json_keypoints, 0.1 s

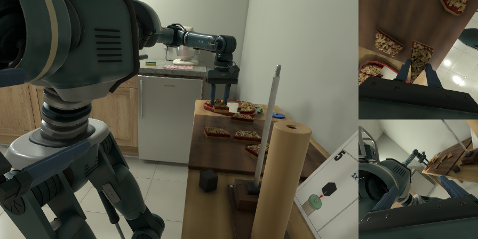R 181 -292 221, 17 98 0, 79 -14 -60, 110. L 328 367 85, 0 0 -100, -94 -34 0, 39. Base. Camera 397 -499 314, -23 91 -34, 96 26 5
{"right": {"points": [160.0, -409.8, 221.0, 129.5, -282.6, 259.9, 232.1, -300.6, 182.2]}, "left": {"points": [328.4, 365.9, 204.9, 300.7, 356.5, 84.8, 356.2, 376.5, 84.9]}, "base": [0.0, 0.0, 0.000]}

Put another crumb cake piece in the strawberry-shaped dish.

{"left": {"points": [332.1, 382.5, 205.9, 309.0, 369.7, 85.7, 357.0, 396.1, 86.1]}, "base": [0.0, 0.1, 0.000]}
